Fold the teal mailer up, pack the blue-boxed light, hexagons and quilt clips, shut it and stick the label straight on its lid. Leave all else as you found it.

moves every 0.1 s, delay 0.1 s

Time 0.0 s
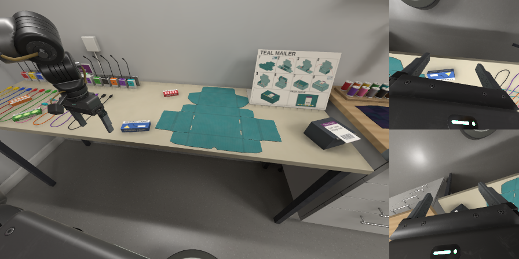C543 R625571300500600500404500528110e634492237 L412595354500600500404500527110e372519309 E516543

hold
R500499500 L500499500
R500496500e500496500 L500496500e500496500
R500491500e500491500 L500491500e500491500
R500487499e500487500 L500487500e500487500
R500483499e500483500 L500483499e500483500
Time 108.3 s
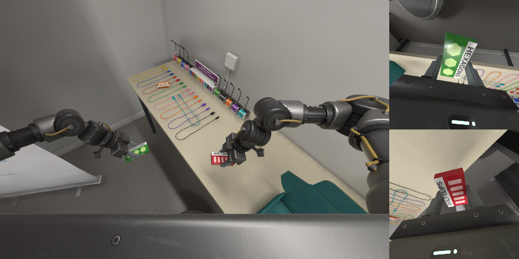C554 R532654319466594500498499400054e614580318 L433665334543590510462508592055e359583279 E500555

B450497564
B455497557
B463498549
R502501502 B470498538
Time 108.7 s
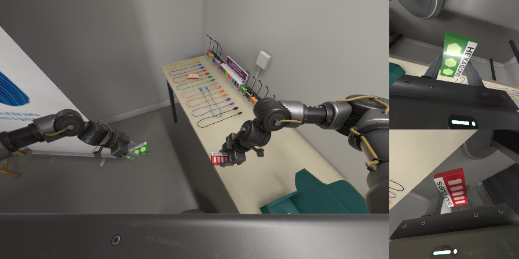C554 R532654319466594501498500400054e616580318 L433665334543589510462508592055e361583288 E500555

L502500502 B479499526
R502501502 B489499514
R502501502 L503500503500501500500 B497499503
B501499495
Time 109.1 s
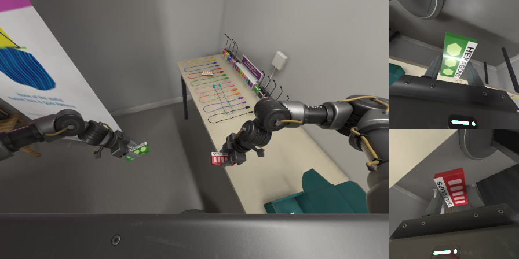C554 R532654319466594501498500400054e617580318 L433665334543589510462508592055e361584287 E500555

B501499487
B500499478
L500499498 B500499470
R501499497 L501499498 B500499461
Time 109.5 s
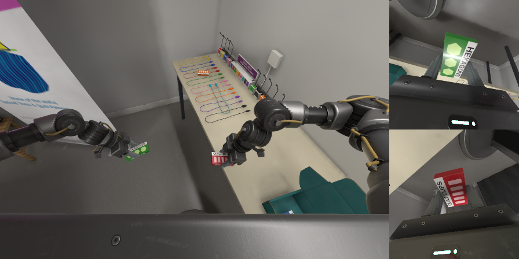C555 R532654318466594501498500400054e617580315 L433665334544589510462508592055e361583287 E500555

R502500499 B500499452
L502500502 B500499445
B500499438
R501499500500501500500 B500499433
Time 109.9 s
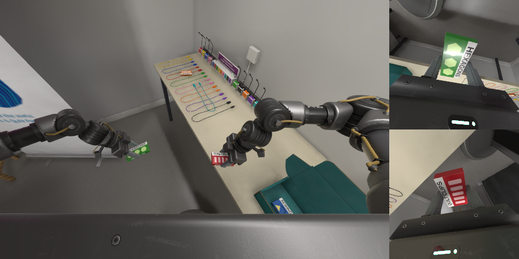C554 R533654319466594501498500400054e619580315 L433665334544589510462508592055e362584291 E500555

B500499428
B500499424
R501500499 B500499421
L501500500 B500499417
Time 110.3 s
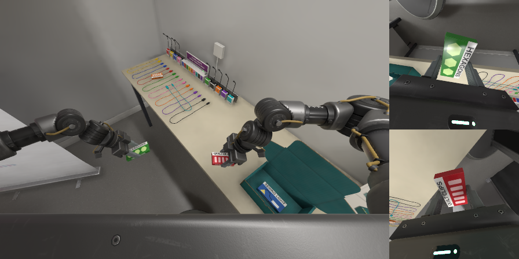C555 R533654319466594501497500400054e619580314 L434665334544589510462508592055e363584291 E500555

B500499414
B500499414
B500499414
B499499414
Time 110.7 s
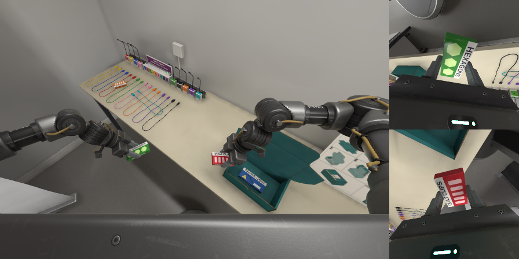C555 R533654318466594501497500400054e617580316 L434665334544589510462508592055e361584287 E500555

B499499413
B499499415
B500499418
B500499424
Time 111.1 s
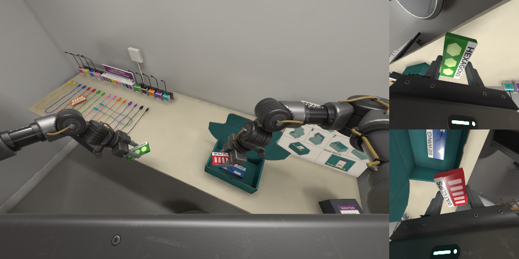C555 R533654319466594501497500400054e617580317 L434665334544589510462508592055e361584287 E500555

B500499428
B499499435
B499499439
B499498444
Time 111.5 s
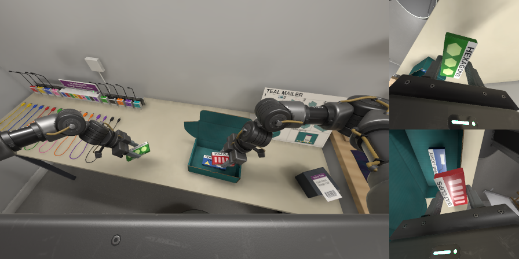C555 R533654318466594501497500400054e616580316 L434665334543590510462508592055e361584287 E500555

B499498452
L499500500 B499498460
R499500500 B499498468
R498500500 B499498475
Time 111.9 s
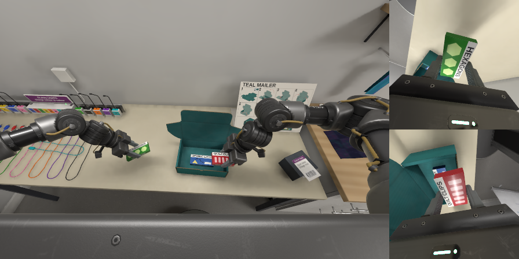C555 R533654319466594501497500400054e617580315 L433665334543590510462508592055e361584289 E500555

B499498484
R499499500500499500500 L498499499 B500498492
L499499499
hold
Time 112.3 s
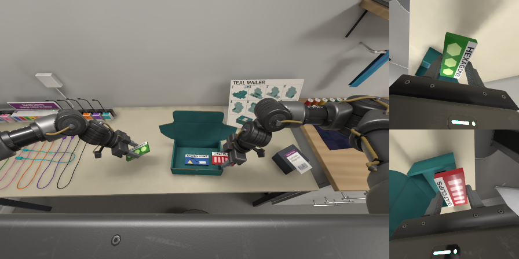C555 R532654319466594501497500400054e616580317 L433665334543590510462508592055e361584287 E500555

hold
hold
hold
hold
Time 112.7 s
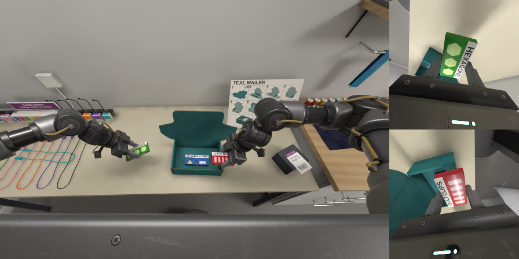C555 R532654319466594501498500400054e616580317 L433665334544589510462508592055e361584287 E500555

R500500500
hold
hold
L521500500501503501500 B500500500
L542500501501507501500
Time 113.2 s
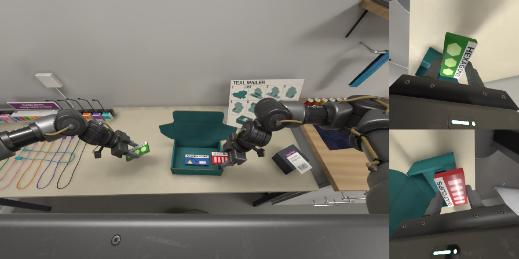C555 R532654319466594501498500400054e616580317 L433665334543590510462508592055e361584287 E500555

L555500501501509502500
L554500502501509502500
L554500501502509502500
L552500501502509502500
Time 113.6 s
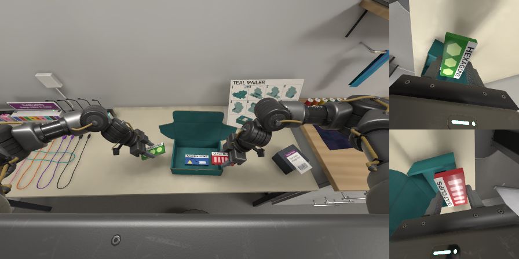C555 R532654319466594501498500400054e616580317 L455665334542590506474506596055e371589298 E500555

L551500501502508502500e542507532
L552500501501508502500e544505531
L553500501501508501500e547505528
L552501501501509502500
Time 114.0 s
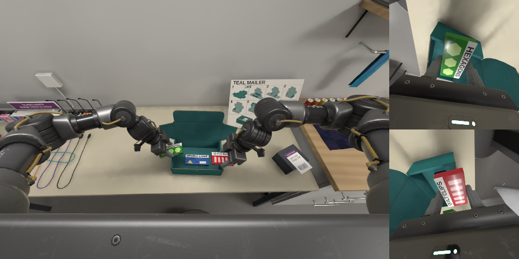C555 R532654319466594501498500400054e616580317 L477666335540591503486503599055e390592312 E500555

L552500501502509502500
L551501501502509502500
L543504500502508501500
L534508501501506502500
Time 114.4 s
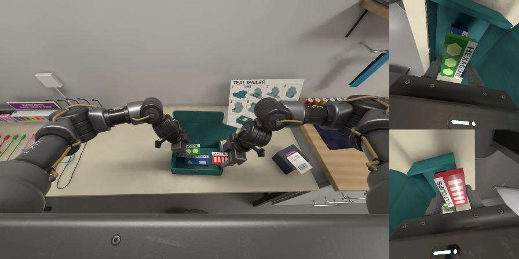C555 R532654319466594501498500400054e616580317 L498666336538592500499500600055e410594321 E500555

L521518500501503504500
L512526501500501507500
L504533500500500508500
L500533500500500508500
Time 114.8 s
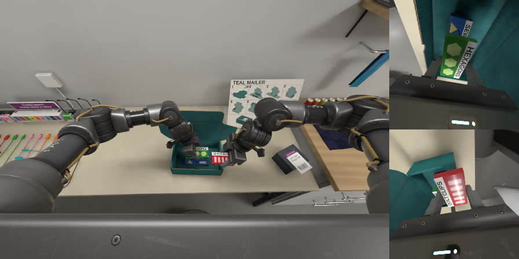C555 R532654319466594501498500400054e616580317 L506675336531595499503500600055e425597323 E500555

L498531499
L499526500
L499522500501500500500
L500518499501500500521e504506496
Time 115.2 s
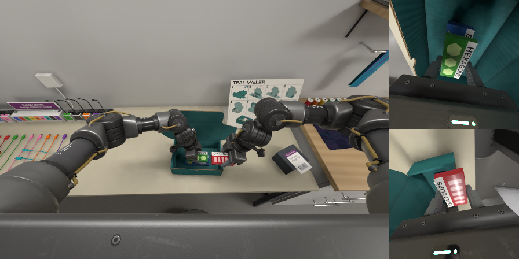C555 R532654319466594501498500400054e616580317 L506687336526597499503500600055e431602321 E500555

L500511500
L500504500
hold
hold
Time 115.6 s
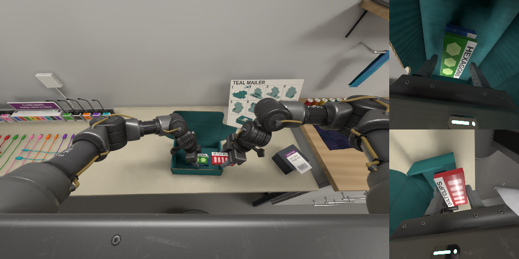C555 R532654319466594501498500400054e616580317 L506691336526597499503500600076e432604320 E500555

L500499500
hold
hold
hold
L500491500
